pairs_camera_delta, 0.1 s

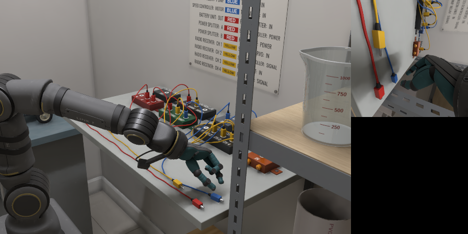R 91 148 864, 55 82 -14, 64 -31 71, 9, tips 12 24 105, 13 55 105, 5 36 62. Base. Camera 511, 0 -92 -39

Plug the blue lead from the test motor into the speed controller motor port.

position x=-3 y=+25 z=+2 rotation rx=-0.4 ry=+1.3 rz=+0.8 grip=-1 thumb thumb_x=+0 thumb_y=+0 thumb_z=+0 index index_x=+0 index_y=+0 index_z=+0 middle middle_x=+0 middle_y=+0 middle_z=+0 | base forward=+0 left=+0 turn_left=+0.0
